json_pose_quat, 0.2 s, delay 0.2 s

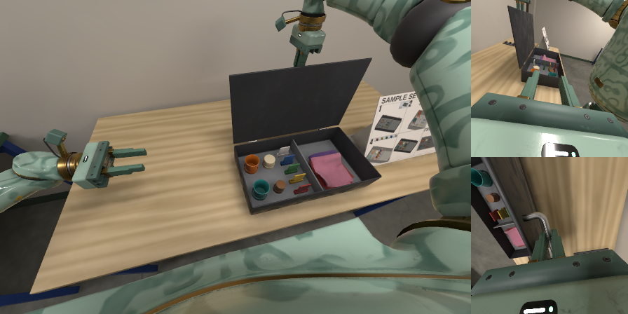R 608 -357 326, -5 -1 -100, 100 -2 -5, 10. L 402 170 265, -3 -99 -11, -100 2 1, 40. Base. Head -14 55. Camera 121 -17 604, 56 -14 -82, -24 -97 0
{"right": {"position": [0.608, -0.357, 0.326], "rotation": [0.014, -0.715, -0.698, 0.021], "gripper": 0.010}, "left": {"position": [0.402, 0.170, 0.265], "rotation": [0.479, 0.522, -0.532, 0.464], "gripper": 0.040}, "base": [0.000, 0.000, 0.000], "head": [-0.242, 0.961]}

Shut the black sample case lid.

{"right": {"rotation": [0.010, -0.715, -0.698, 0.019], "gripper": 0.007}, "left": {"position": [0.403, 0.170, 0.265]}}
